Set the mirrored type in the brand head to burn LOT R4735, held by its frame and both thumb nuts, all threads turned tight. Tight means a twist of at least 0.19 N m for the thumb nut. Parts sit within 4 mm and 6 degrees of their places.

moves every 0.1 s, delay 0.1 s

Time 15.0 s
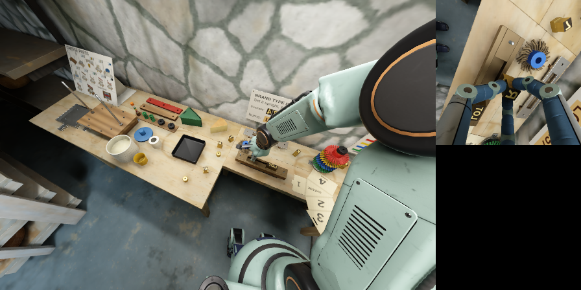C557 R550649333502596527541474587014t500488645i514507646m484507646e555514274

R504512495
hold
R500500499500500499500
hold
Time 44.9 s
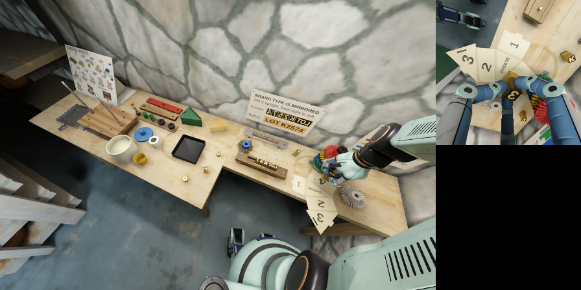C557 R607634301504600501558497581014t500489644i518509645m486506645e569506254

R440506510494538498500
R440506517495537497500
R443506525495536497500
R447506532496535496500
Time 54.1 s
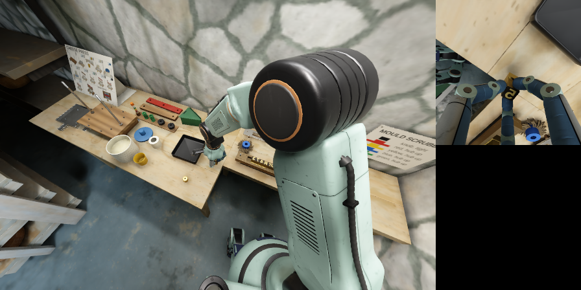C557 R503657333500600502539498592016t500488644i515507646m483508646e534526285

R537484512502545500500t500510495i481492489m519492490
R537485508502544500500
R538485504502544501500
R540486500503545501500
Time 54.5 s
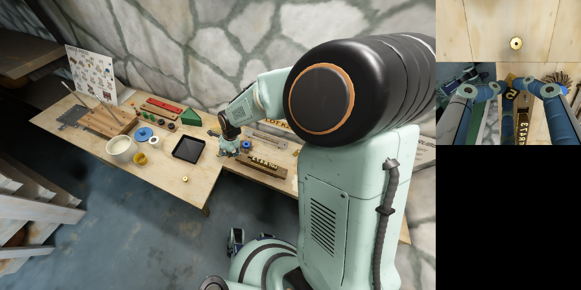C557 R520650338501600504588497547015t500489644i515507645m483508645e543521282

R542488497503545501500
R541500496502541501500
R537513497502536501500
R524522499501525501500
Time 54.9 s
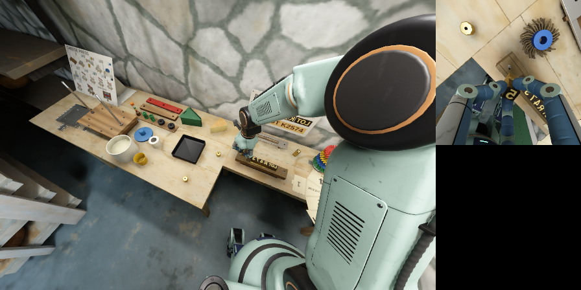C557 R537648337502600507599499485014t500490644i515507645m483508645e550518281

R509523499501514500500i480492489m520493490
R501514500
R500504499
R500499499500500500500
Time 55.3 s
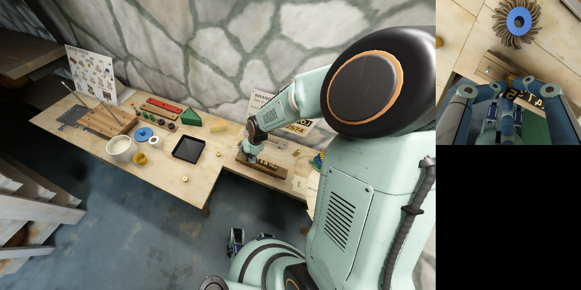C557 R542656337503600507594500466014t500490644i515507645m483508645e551521284

hold
hold
R499499501499502498500t500508496i480493489m520493489
R499499502498503496500
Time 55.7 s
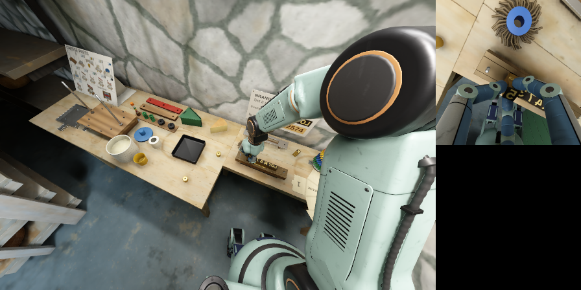C557 R542656337503600507594500466014t500490644i515507645m483508645e550521284

R501500501499502497500
R503502499
R503504498
R501504499i479494488m521494489
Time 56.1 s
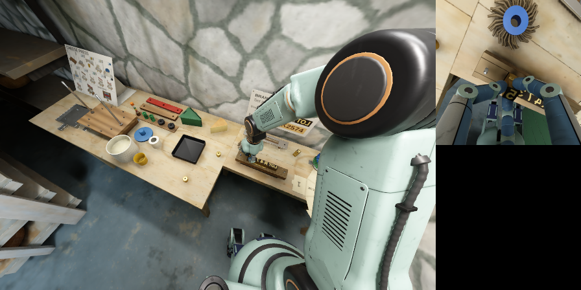C557 R542656337506600506593496463014t500490644i515507645m483508645e550522285

R500503498
R499502497
R499503498
R500503499499500500500
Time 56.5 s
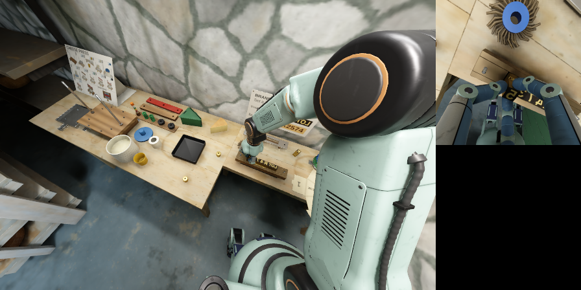C557 R542658336506600506593496463014t500490644i514508645m483508645e549523286

R501504500497500502500t500507496
R501505502495500503500
R501506502495500504500
R501506502497500504500
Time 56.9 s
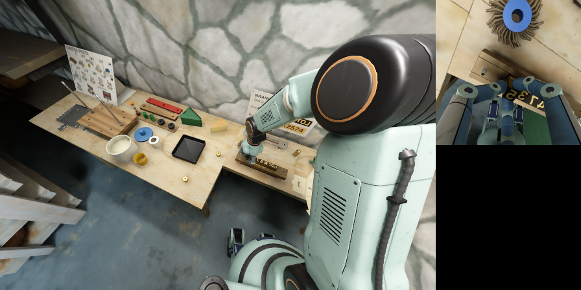C557 R542660336504600501593497463014t500490644i514508645m483508645e550525289

R501504502t500506497i479493488m522494488
R500502501499500501500
hold
hold
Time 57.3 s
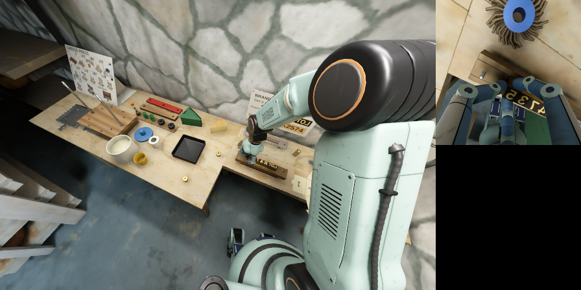C557 R542661337500600498593499463014t500490644i514508645m483508645e551526290

Rt500504498i484495492m516494492
Rt500501500i494498498m506499498
Rt500499500i501500500m499501500
Rt500497500i503502500m498502500
Rt500495500i504503500m496502500
R500501500t500488501i507505500m494505500
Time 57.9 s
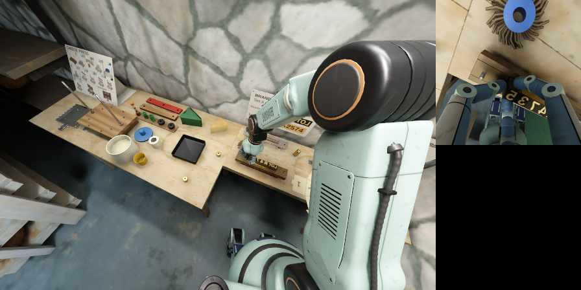C557 R542661337500600498593499463021t500486644i517509645m480509645e551526290

Rt500489502i505504501m494505501
Rt500492502m499502501
R500499500
R500496500
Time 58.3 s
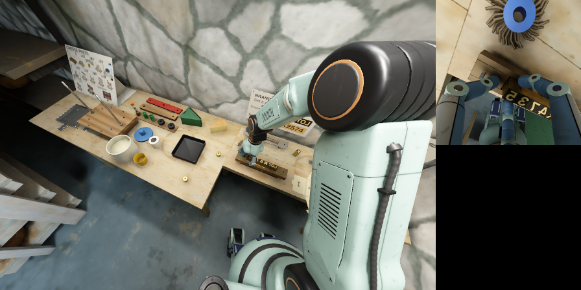C557 R542661337500600498593499463036t500475646i522513646m477513646e551526290

R500492500t500499500m501500500
R500487500
R500483501t500493500i505503500m495503500
R503482505t500482500i516509500m485509500
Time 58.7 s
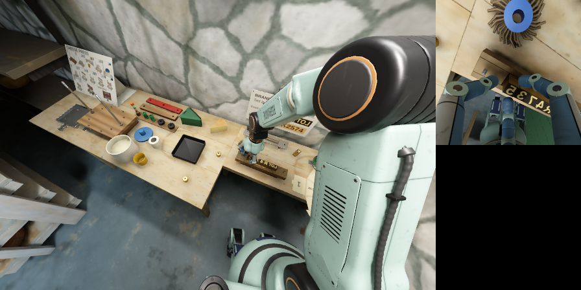C557 R542656337500600499593499463038t500473646i523513646m477513646e552523287

R506484512500497500500t500472500i525514500m475514500
R512491522500485500500t500474500i524514500m477514500
R517499531500473500500
R519505533500465501500
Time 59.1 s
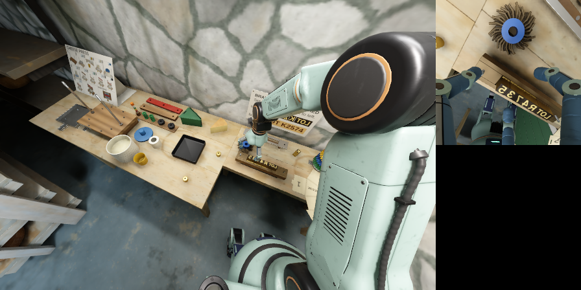C557 R547652346501600499599499484097t500443647i549528647m452528647e554525289

R518508531500461501500
R518509528501459501500
R519509525501459500500m499500500
R521510523501458500500
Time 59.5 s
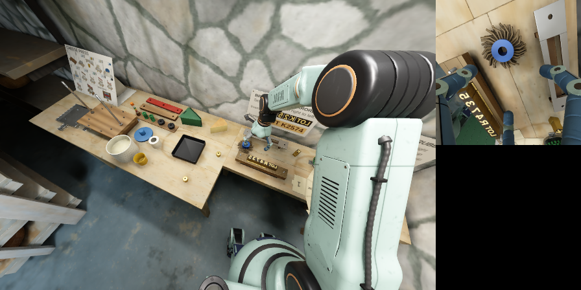C557 R555656359500600499590500543102t500441647i551530647m450529647e557533296

R523512520501459500500
R525514517501463500500
R526515513501467500500
R522516509501475500500
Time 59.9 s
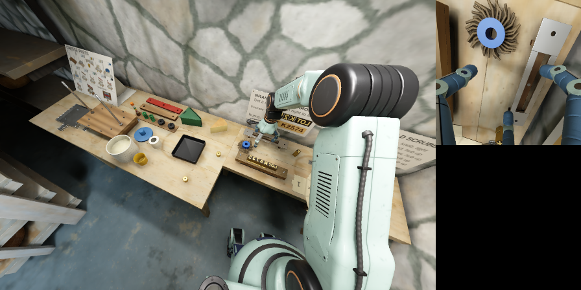C557 R566661366500600500554500584102t500441647i551530647m449529647e562540302

R515515506500484500500
R508510503500492500500
hold
hold
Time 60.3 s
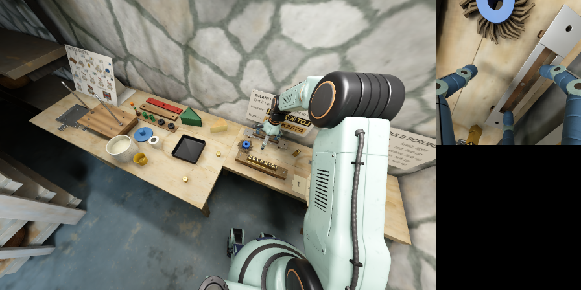C557 R570666368500600500541500591102t500441647i551530647m449529647e565544304

hold
hold
R499506501
R498513501500499500500
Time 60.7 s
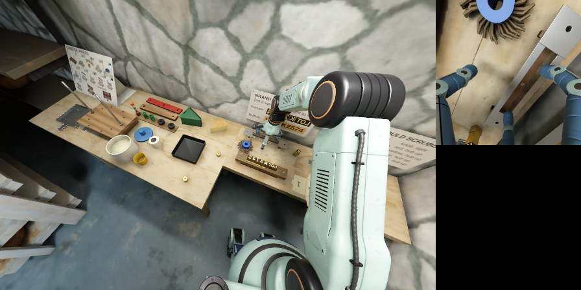C557 R570667368500600500541500591102t500441647i551530647m449529647e564544305

R499515501
R499512500
R498507495
R496503490
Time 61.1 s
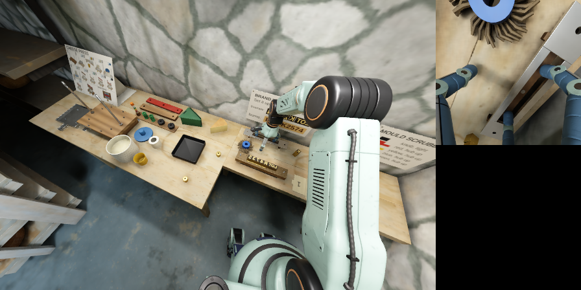C557 R569672367500600500540500592102t500441647i551530647m449530647e564547307

R494500488
R494500487i500499500
R497499492i500498500
R499498498m500498500
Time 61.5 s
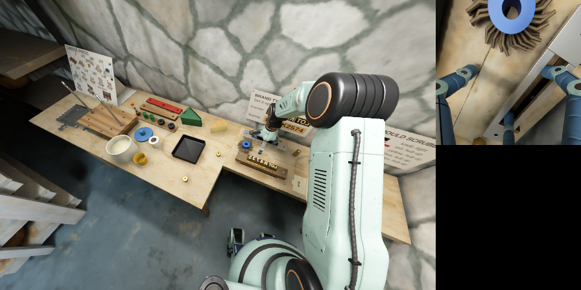C557 R567672363500600500540500592103t500441647i551531646m449531647e563544305

R501493501
R502488505
R505489511
R508495517
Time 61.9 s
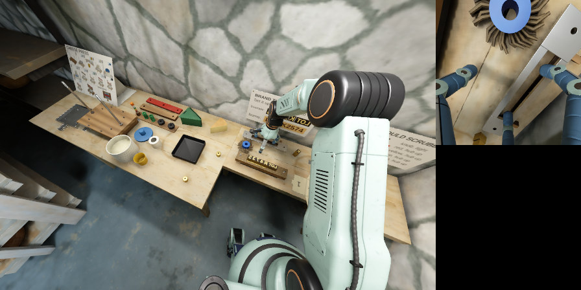C557 R568668365500600500540500592102t500441647i551529646m449529647e564543304

R509500520m500501500
R508502518
R505501511
hold
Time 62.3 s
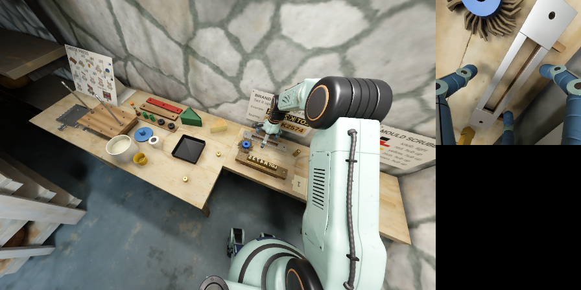C557 R571668372500600500540501592102t500441647i551529646m449530647e565548307

hold
hold
R500504501
R500508501
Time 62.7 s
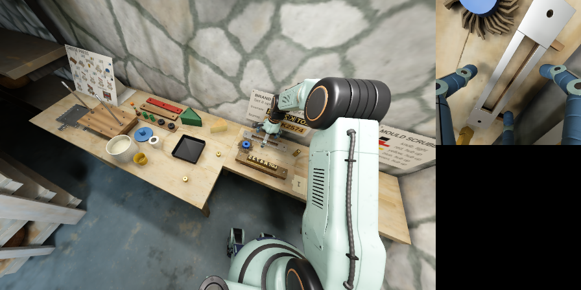C557 R571669373500600500540500592102t500441647i551529646m449530647e565549308

R500510500
R500509499
R500506500
R500503500
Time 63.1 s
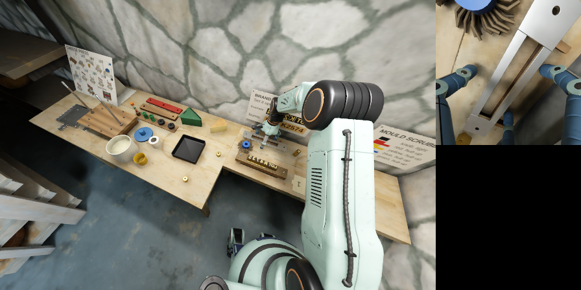C557 R571672372500600500540500592102t500441647i551529646m449530647e565551309

hold
R500501500
Rt500505500i495498500m504497500
hold
Ri495498500m504497500
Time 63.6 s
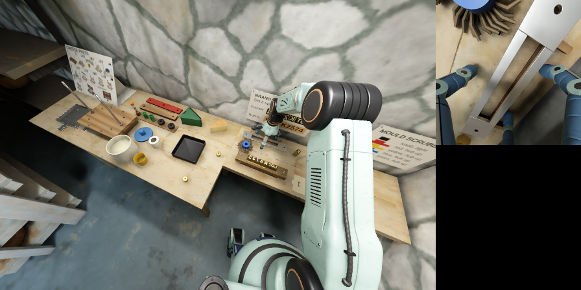C557 R571673372500600500540500592098t500444647i549528646m451528647e565551309

Rt500502500i495497500m504498500
Ri495497500m505498500
Rt500502500i496497500m505498500
Rt500502500i496497500m504497500
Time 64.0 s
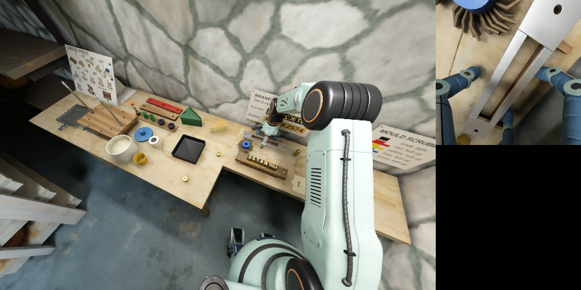C557 R571673372500600500540500592088t500446647i544525646m456526647e565551309

Rt500504500i501500500m504497500
Rt500505500i501500500m504497500
Rt500505500m504497500
Rt500505500m504497500
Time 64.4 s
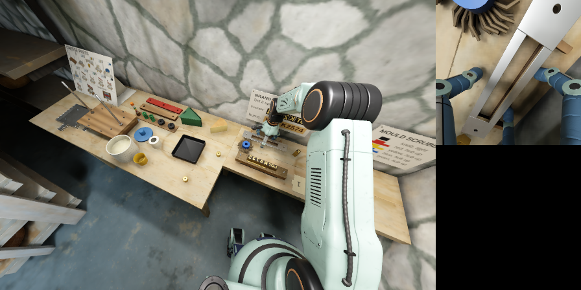C557 R571673372500600500540500592082t500451647i543525646m459524647e565551309

Rt500505500m504497500
Rt500505500m504497500
Rt500505500m500499500
Rt500505500
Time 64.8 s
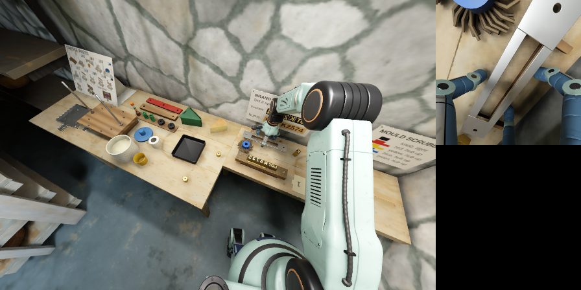C557 R571673372500600500540500592076t500457647i543525646m461524647e565551309

Rt500505500
Rt500501500i499500500m500498500
Rt500505499i493496500m507494499
Rt500510497i486492498m514490497
Rt500514496i482489497m518487495
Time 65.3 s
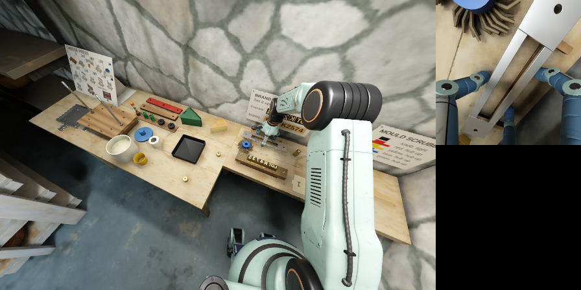C557 R571673372500600500540500592071t500461647i540524647m462524647e565551309

Rt500514496i487490497m514488496
Rt500518495i490488497m512485496
Ri494488498m509485497
Rt500516496i494487498m508484497
Rm507484497
R500498499i495486497m506483496
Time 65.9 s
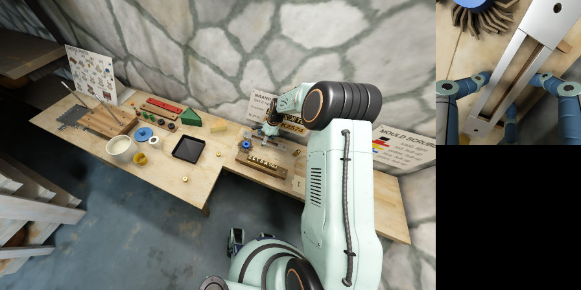C557 R571673373500600500540500592060t500462646i532523646m471523646e565551309

R499489498
R499477498501500500500i496486498m506484497
R497469495i497488498m505485497
R495467490502500499500
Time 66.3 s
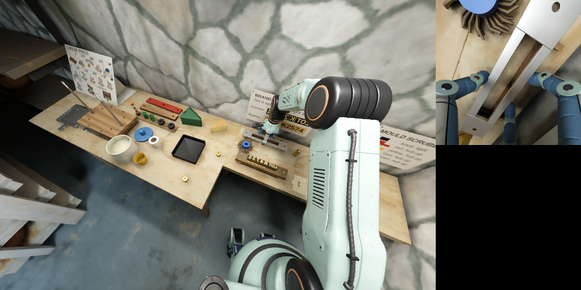C557 R571665371500600501540499592060t500460647i532520646m471520646e565545305

R492469485502500499500t500519495i498488498m504485497
R490474480502500499500
R490480475503500499500
R490484471503500498500i499488498m503486497
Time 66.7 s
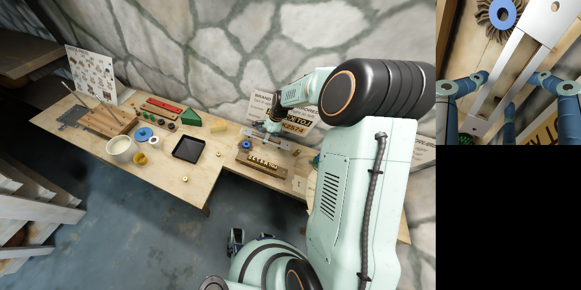C557 R567654363502600506540494591060t500460647i532520646m470520646e562532296

R490486468503500498500
R490488469503500499500
R491489468503500499500
R492490467503500498500
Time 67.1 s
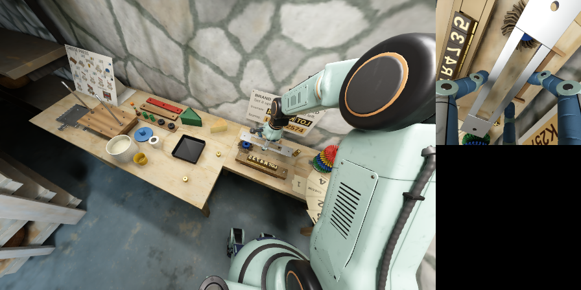C557 R563649349504599511540488591060t500459647i533520646m470520646e560522285

R492492467502500498500
R492496467502500499500
R493504469502500499500
R494512473502500499500
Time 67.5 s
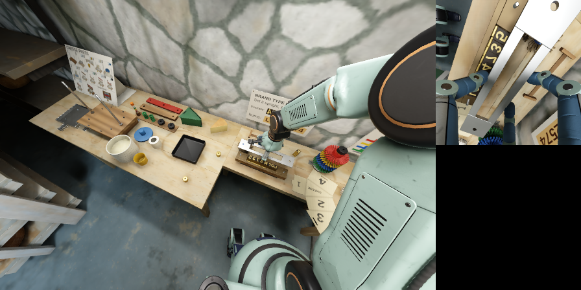C557 R560648336506599516539483590060t500459647i533519646m470519646e558515276

R496518482
R498519492
R499512498500500500500
R500503500
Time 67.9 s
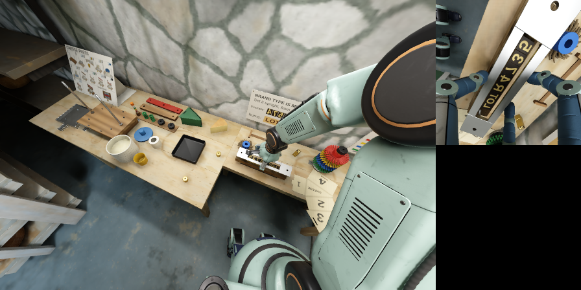C557 R559655331507598517539482590060t500459647i533519646m470519646e557517278

hold
hold
R500501500499501500500
R501503500498502500500
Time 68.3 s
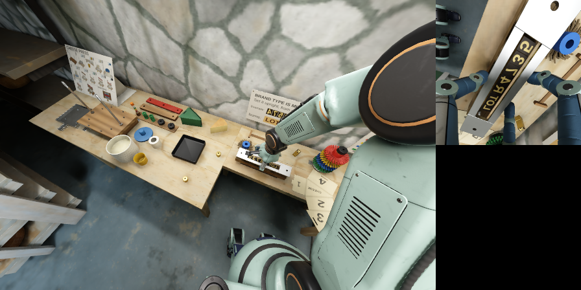C557 R559656331507598517540482590060t500459647i533519646m470519646e557517279

R501503500
R500503500
R500502500
R500501501
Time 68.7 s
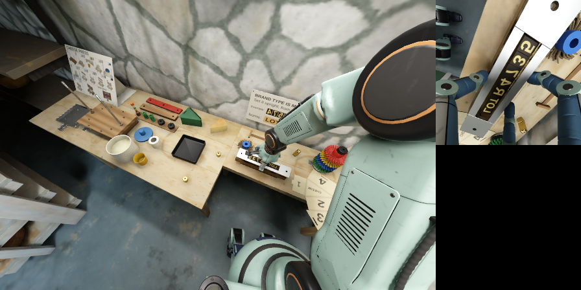C557 R559657331507599515541483590060t500459647i533519646m470519646e557518281

R501500502
R502500503
R502500503496500501500
R501501502493500503500
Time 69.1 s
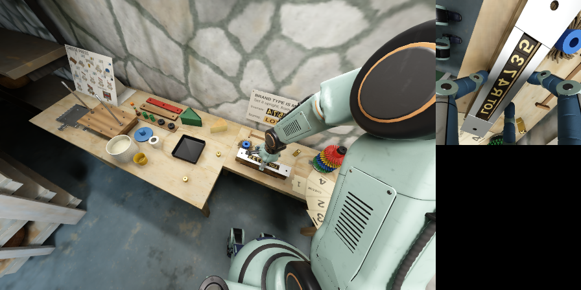C557 R560658332507599513541485590060t500459647i533519646m470519646e558519282

R500501502491500505500
R499502502490500505500
R499501501492500504500
R499500500495500503500
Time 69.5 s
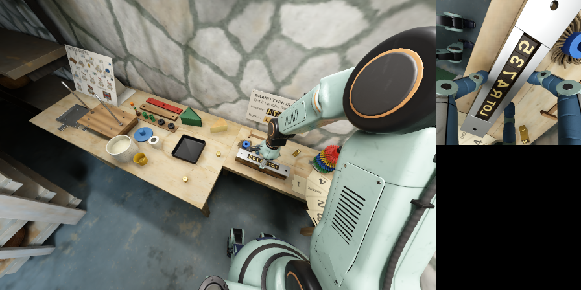C557 R559659332501600500541500591060t500459647i533519646m470519646e559523286

hold
R499499500
hold
hold
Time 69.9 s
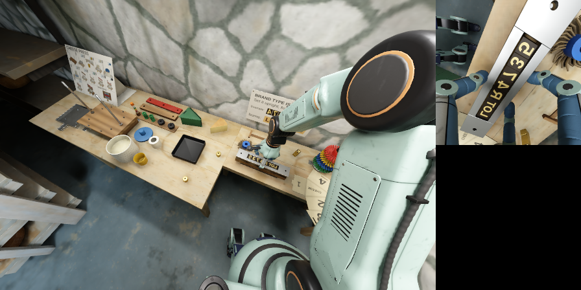C557 R559659332499600498541502591060t500459647i533519646m470519646e560523286

hold
R500499499499500501500
R500500499
R500500499
R500500500
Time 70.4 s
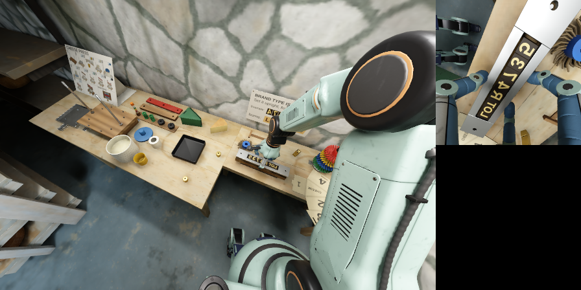C557 R559660332499600498541503591060t500459647i533519646m470519646e560523287

R501500502
R501500501
R500500499
R499501499
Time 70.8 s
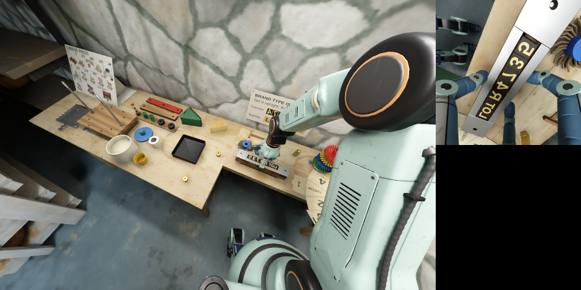C557 R559660332499600498541503591060t500459647i533519646m471519646e560524287

R500502500
hold
R500499500
hold
